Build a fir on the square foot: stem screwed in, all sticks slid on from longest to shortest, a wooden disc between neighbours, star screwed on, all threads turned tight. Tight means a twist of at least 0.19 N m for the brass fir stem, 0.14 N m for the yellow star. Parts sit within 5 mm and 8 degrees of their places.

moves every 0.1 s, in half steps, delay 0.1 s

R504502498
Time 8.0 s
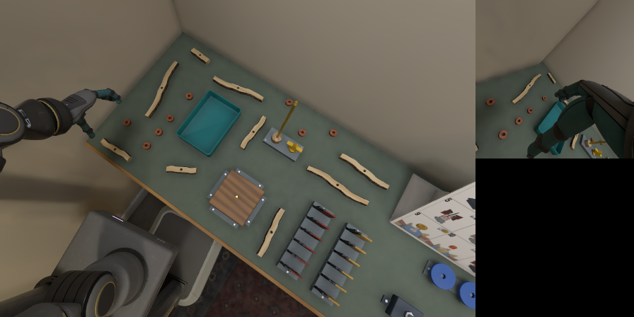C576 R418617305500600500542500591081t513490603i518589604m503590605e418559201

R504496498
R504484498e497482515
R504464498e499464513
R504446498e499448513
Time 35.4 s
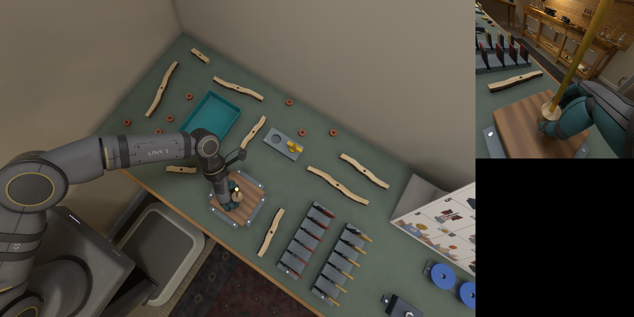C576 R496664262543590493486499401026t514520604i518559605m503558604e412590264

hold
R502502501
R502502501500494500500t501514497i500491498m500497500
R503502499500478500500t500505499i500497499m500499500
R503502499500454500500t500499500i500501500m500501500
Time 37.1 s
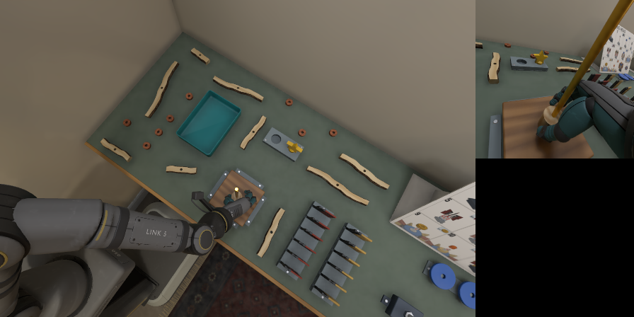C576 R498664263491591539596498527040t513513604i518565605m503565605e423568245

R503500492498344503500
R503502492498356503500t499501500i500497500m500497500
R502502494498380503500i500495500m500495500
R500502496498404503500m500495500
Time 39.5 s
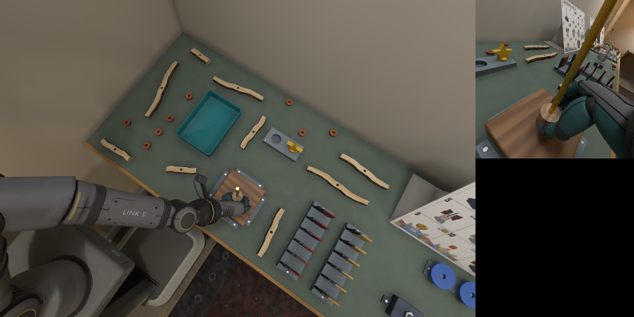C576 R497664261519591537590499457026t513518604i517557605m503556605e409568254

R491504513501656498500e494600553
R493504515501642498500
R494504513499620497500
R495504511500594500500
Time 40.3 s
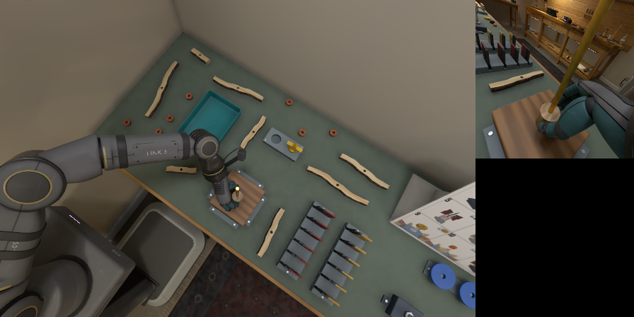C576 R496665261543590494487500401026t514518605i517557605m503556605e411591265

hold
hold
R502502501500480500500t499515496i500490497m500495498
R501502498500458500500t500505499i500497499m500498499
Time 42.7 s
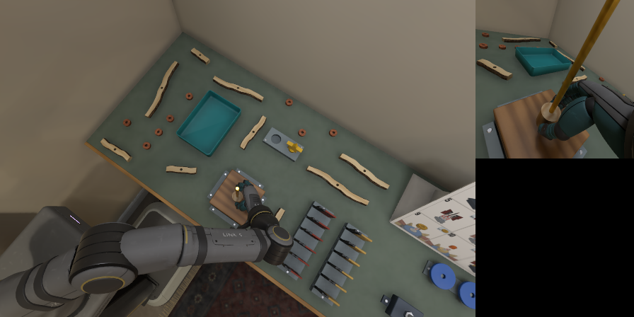C576 R498664262459591502504500600031t513517605i518561605m503561605e446591234

Rt500504500i500499500
Rt500503499i500496499m500499500
Rt500510498i500491498m500498499
R501500498500504500500t501517495i500486496m501495498
R501500498500520500500t501520495i499485496m501493498
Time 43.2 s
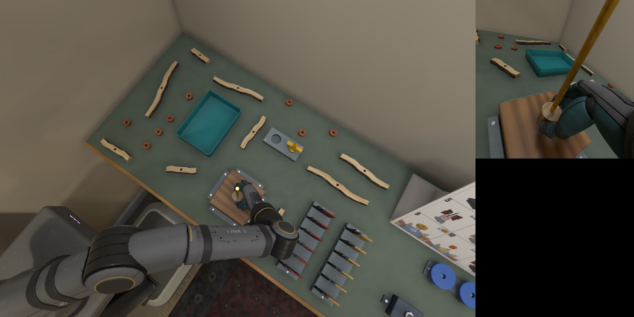C576 R498665262458591498496501600028t513519604i518560606m503559605e448596232

R500498496500540500500t501520494i499484496m501493498
R499498494500568500500
R499498494501592498500
R497498493501614498500m500493498
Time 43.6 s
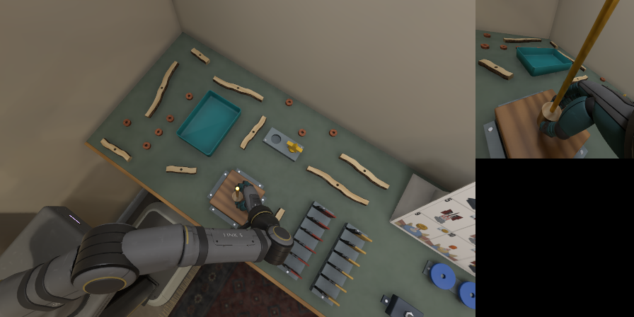C576 R498665262459591505513500599026t513520604i518559606m504559605e446590234

R495498492501630498500
R493500493502640501500e412398529
R490500494502646501500e407410530
R490500494502648501500t503521494i499488496m500495498e401426536
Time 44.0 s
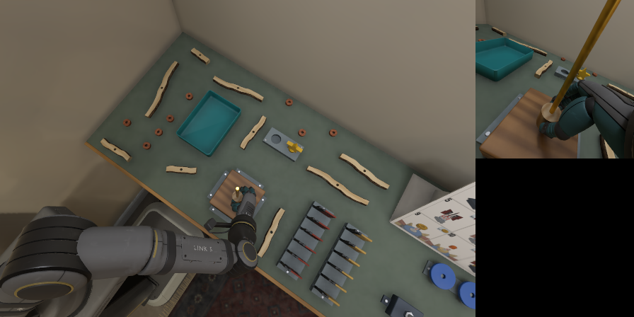C576 R498665262471591530570499572026t512519604i518557606m503557605e435574238

R489502495500648500500e395448549
R486502496501648503500e385480571
R485504497501650503500
R487502501502650501500t503523494m500496499
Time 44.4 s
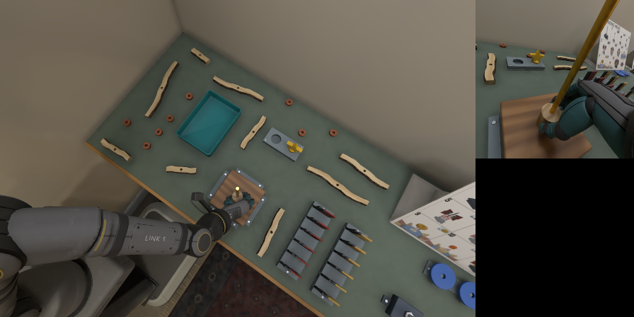C576 R498665261501591542600498502026t513518604i518557605m503557605e420565245

R488502504500650500500
R490500508501648498500e414598590
R491502511501646498500t500522493
R492502512502638497500
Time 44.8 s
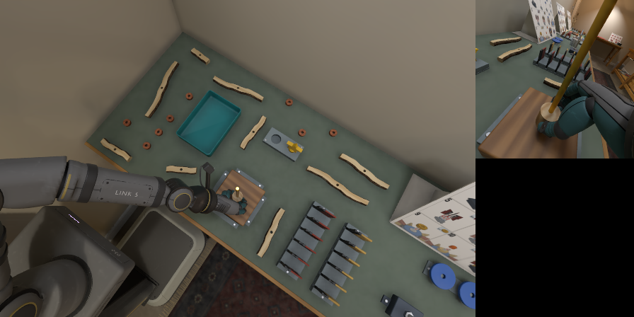C576 R497665261529591529571500430026t515518605i518557605m503556604e403573260

R494502513499628497500
R495502511499606497500
R499502509500584500500
R498502506500554500500
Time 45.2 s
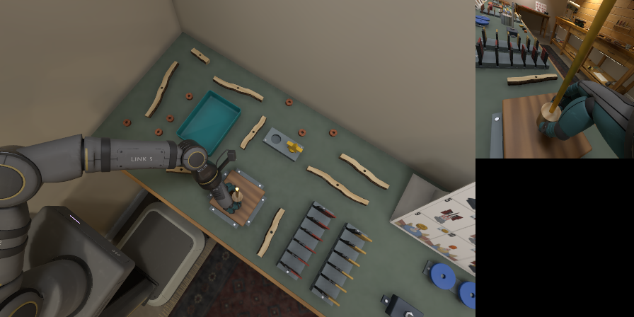C576 R497665261543590504509500400026t513519604i518558605m503557605e405588266

hold
R501502503500512500500
hold
hold
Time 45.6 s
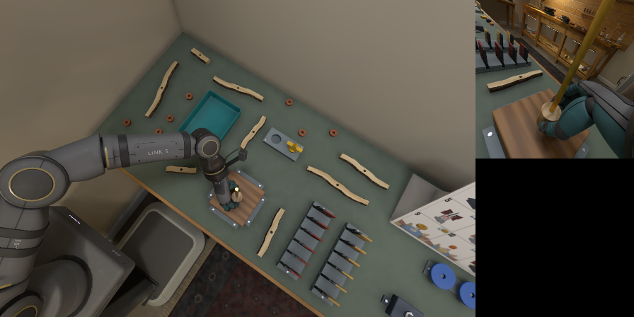C576 R496665262542590493485499401026t513520604i518559605m503558605e411593266

hold
R500502500500480500500t501515496i499489497
R500502500500458500500t500505499i500496499m500498499
R501500498500428500500t500499500i500501500m500501500
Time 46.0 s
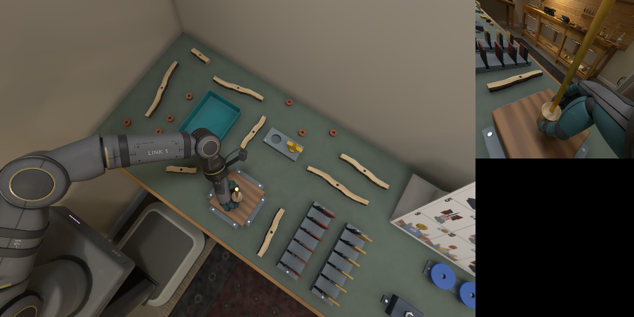C576 R496665261542590494488499401026t514520604i518559605m503558605e410593266

R502500497500404500500t499499500i500501500m500502500
R504500493500382500500t499498500i500502500m500502500
R504500493500366500500t499498500i500502500m500503500
R504500493498356499500t499495500i500505500m500505500
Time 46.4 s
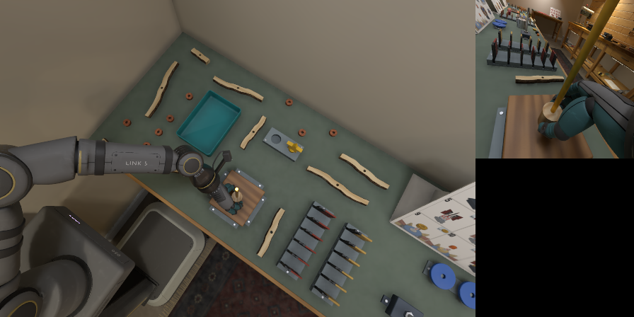C576 R497665261539591516537500407031t514517604i518561605m502560605e402584265

R503500492498352499500t499495500i500504500m501505500
R503498495498350499500e604404393
R504496500501350498500t499499500e625424376
R505492503503348499500e630456376
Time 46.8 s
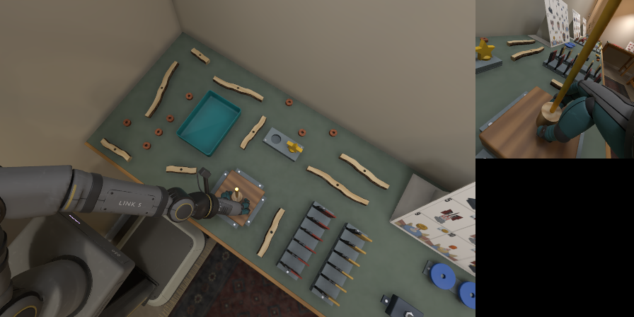C576 R497666261518591536591499459040t513513604i518565606m503565605e408569256

R504492505504348500500t500501500e620490394
R506492502503348502500e610526421
R504496498501348503500e603556447
R503500495498350503500
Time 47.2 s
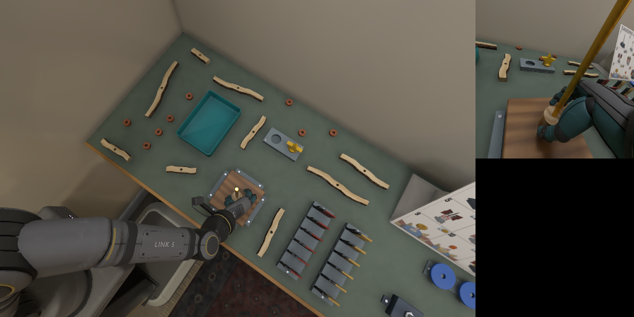C576 R498665263487591539593497537040t513513604i518565605m503566605e426565240

R502502494497352505500
R504502493495360504500
R503502495495372504500t499500500i499497500m500498500
R502502497496392502500i499495500m500496500
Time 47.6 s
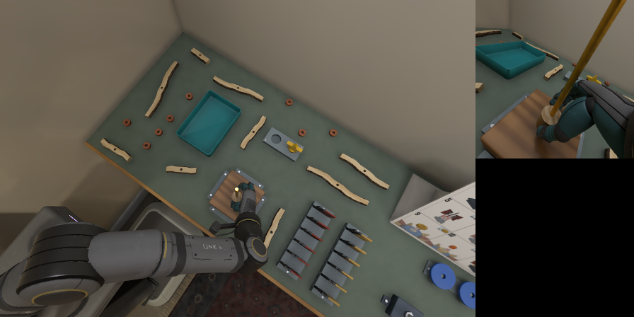C576 R497664262463591517540499592040t513513604i518565605m503566605e440578235

R499502497499414502500i500495500m500496500
R499502497499446502500i500494500m500496500
Ri500494500m500496500
R498500499500488500500i500499499m500496500
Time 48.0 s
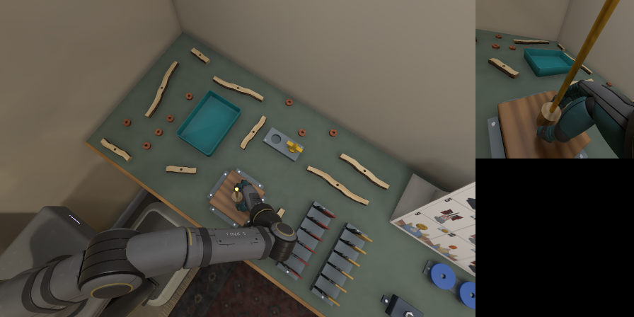C576 R497665261458591498497501600035t512513604i518561606m503561605e448594231

Ri500499499m500496500
Rt500501500i500497499m500501500
R501500498500504500500t501506500i500493500m500499500
R501500498500520500500t501513498i500489498m500497499
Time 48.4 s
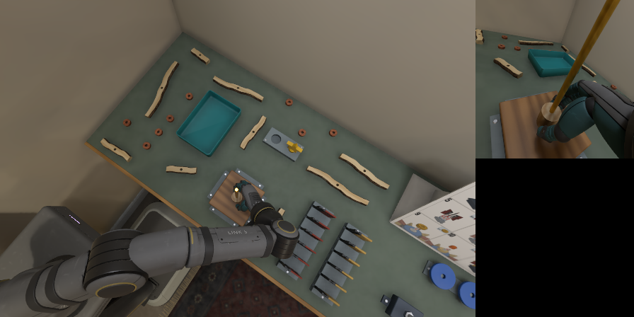C576 R497665261459591497493500600034t512513604i518560605m503559605e448596231

R501500498500540500500t502520496i499485496m500494498
R499500494500568500500t501518495i499485495m500494498
R499498494500594500500t502519495i499484495m500493498
R497498493501616498500
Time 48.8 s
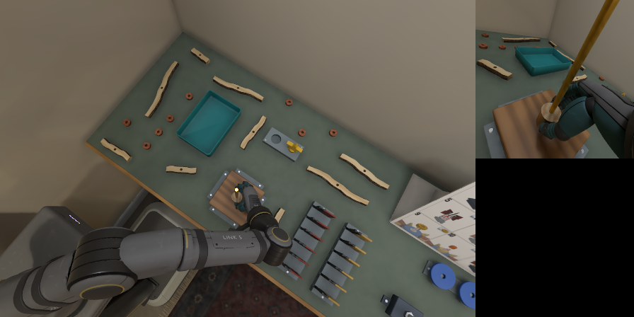C576 R497665261459591506516500599027t513518604i518557605m503557604e446590232

R494498494501632498500
R492500495501642498500i499485496
R490500494502648501500
R487500494502648501500e405424529
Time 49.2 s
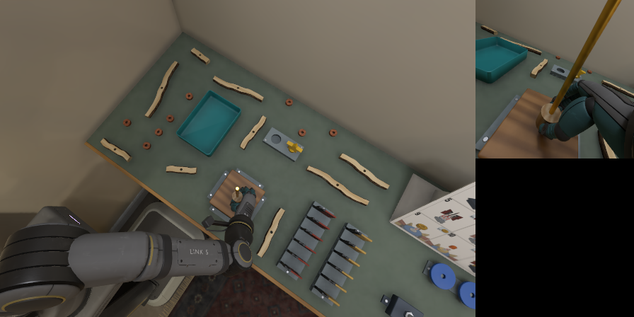C576 R498665262474591532575498566026t512517604i518556605m503556604e437573235

R484502495501648503500e397450553
R484504495501648503500e385484586
R483506496501650503500e369522615
R486504500501650503500
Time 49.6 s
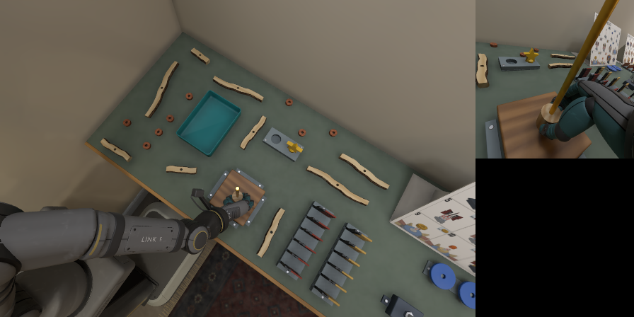C576 R498665261504591542600499493026t512517604i518556606m503556604e422563242

R487502506502650501500
R488502511501650498500m500497499e391620610
R490500515502648497500e437628583
R492502516500640496500
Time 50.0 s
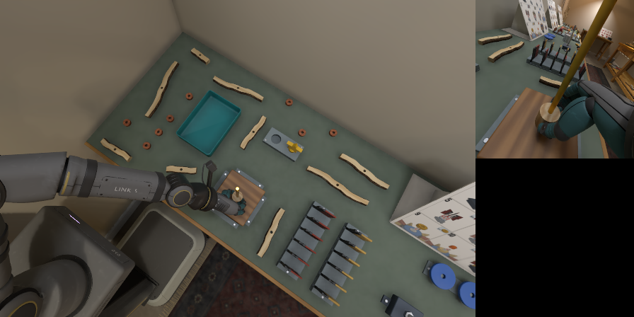C576 R497665261532591527564501423026t514517604i518556606m503555604e403574260

R493502515499626497500
R497502512498606499500
R498502511498584499500
R500502507498554499500
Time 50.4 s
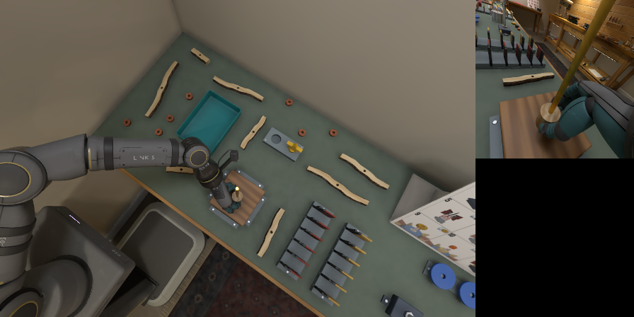C576 R496665261543590502503500400026t513518604i518557606m503556604e403590267

hold
hold
R501502503
R501502503500500500500
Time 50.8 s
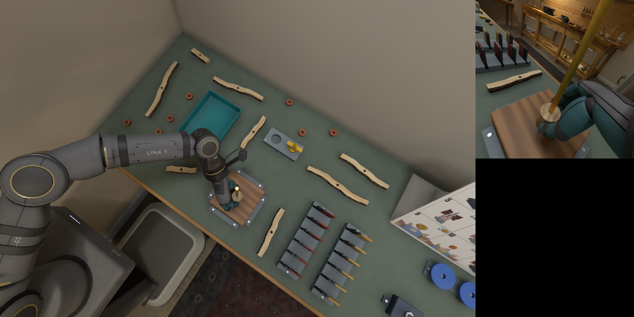C576 R496665261542590493485500401026t513518604i518557606m503556604e409595266

hold
hold
R502502501500480500500t501515497i499488497m501498500
R502502501500458500500t500505499i500496499m500499500
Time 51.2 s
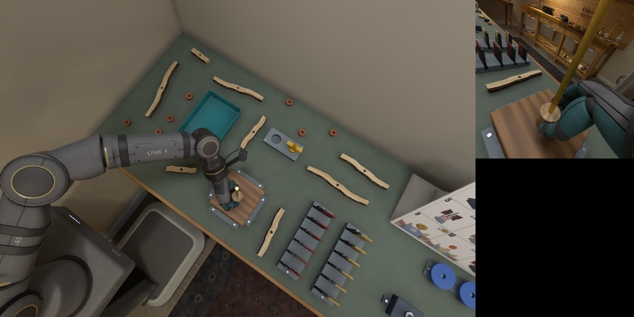C576 R496665261542590493485500401026t513518604i518557606m503556604e409595266

R501502498500426500500t500499500i500501500m500501500
R504502498498402499500i500501500m500501500
R506502494498378499500t499498500i500501500m500502500
R507500493498362499500t499497500i500501500m500502500
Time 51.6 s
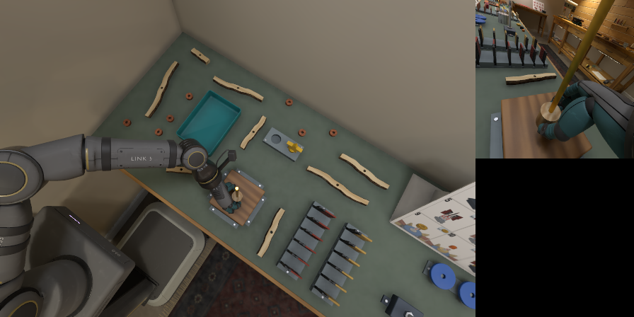C576 R496665261542590509521500402029t513516604i518559606m503557604e402589267

R505500492497352501500t499494500i500506499m500506500
R503500492497348501500i500507499m500507500
R504498498498346499500t500498500i500505499e630384365
R507494504501344498500t500501500m501503501e646414344
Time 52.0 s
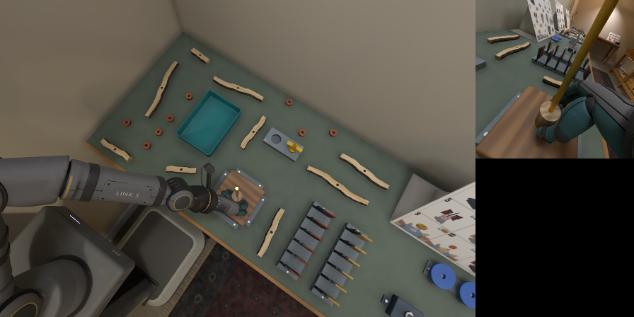C576 R497666260523592533583500444040t512511604i518564605m503564605e404573259

R509488508504344498500t500502500e640452350
R509486508506346499500t500502500e622492377
R507488504504348500500e607528412
R504496500502348504500e597562446
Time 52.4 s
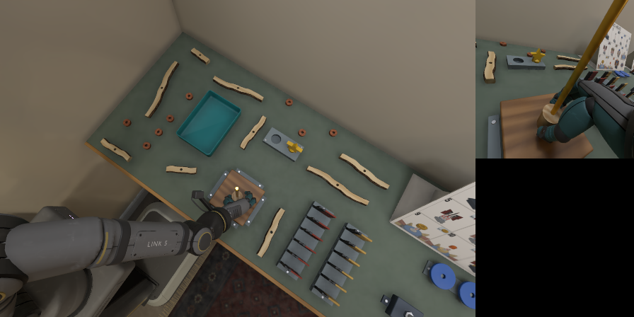C576 R498665262493591540598498522040t512513604i518565605m504565606e425563238

R502500497497346505500
R502504494497346505500
R503504492495354504500t500502500
R502504494495366504500t500501500i500498500m500497500
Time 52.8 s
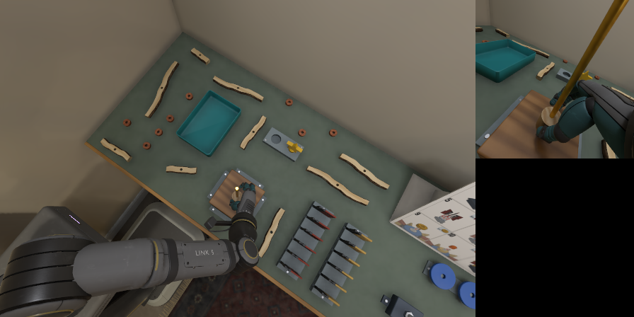C576 R498664263466591523552498586041t513512604i518565605m504565606e439573232

R499504497496388502500i500495500m500495500
R498502499496410502500t500499500m500495500
R498502499499442502500i500496500m500494500
R498500499499468502500i500496500m500494500
